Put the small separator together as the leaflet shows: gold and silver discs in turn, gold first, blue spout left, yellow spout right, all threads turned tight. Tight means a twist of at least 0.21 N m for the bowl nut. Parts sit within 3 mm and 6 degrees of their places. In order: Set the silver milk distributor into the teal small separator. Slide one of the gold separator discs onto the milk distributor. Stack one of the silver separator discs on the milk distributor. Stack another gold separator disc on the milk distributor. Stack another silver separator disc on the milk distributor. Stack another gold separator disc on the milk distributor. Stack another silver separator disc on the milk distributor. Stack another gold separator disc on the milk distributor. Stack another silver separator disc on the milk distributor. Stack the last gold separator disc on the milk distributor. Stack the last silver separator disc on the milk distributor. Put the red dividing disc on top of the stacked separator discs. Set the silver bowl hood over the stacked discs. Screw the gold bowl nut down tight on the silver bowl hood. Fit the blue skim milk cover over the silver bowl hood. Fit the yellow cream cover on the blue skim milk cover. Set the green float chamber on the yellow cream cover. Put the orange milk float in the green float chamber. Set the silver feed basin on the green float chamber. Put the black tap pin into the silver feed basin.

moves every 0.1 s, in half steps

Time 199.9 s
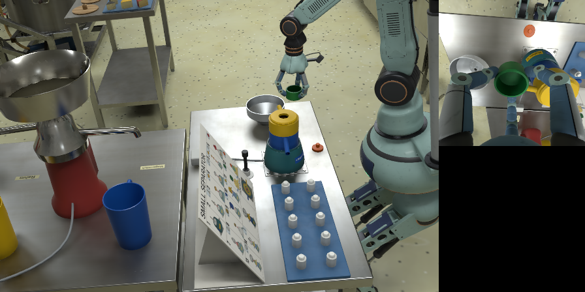C535 R547709620500600501458501409050t500466646i529516646m472516646e608595587

R463458411496508501500
R463460411498506500500
R464460413498504500500
R464466417498504500500
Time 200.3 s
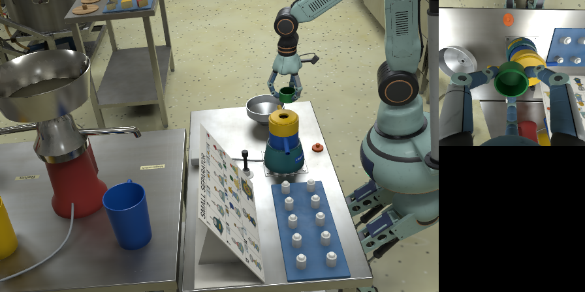C535 R540699601500600501454501411050t500466646i529516646m472516646e614595586

R473492435498504500500
R480516455
R488528476
R494530491498502500500
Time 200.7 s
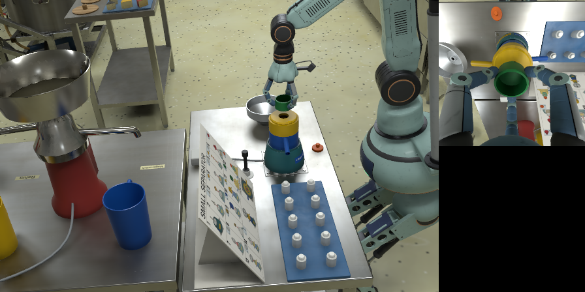C535 R536703593500600501453501412050t500466646i529516646m472516646e611595587

R500520498
R500508500
hold
hold
hold
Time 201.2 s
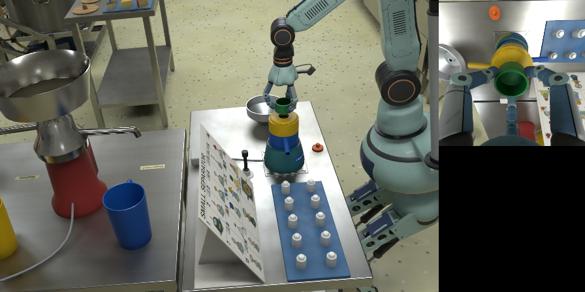C535 R536704593500600500452500412050t500466646i529516646m472516646e609595587

R500506502
R500516502
R498524500
R498526500
